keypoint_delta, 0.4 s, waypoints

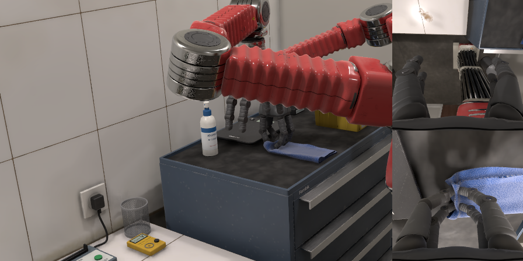R 199 611 1653, 4 100 -4, 74 -6 -67, 2, tips 18 -10 147, 18 8 146, -18 8 146, -18 -10 148. L 103 395 1254, 0 100 0, 66 0 75, 126, tips 18 74 147, 18 -74 147, -18 -74 147, -18 74 147. Camera 629, -3 32 95, 100 8 0

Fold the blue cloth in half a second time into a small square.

R546459462451487544443498550t500526486i500465478m500467479r500538476 L500500501
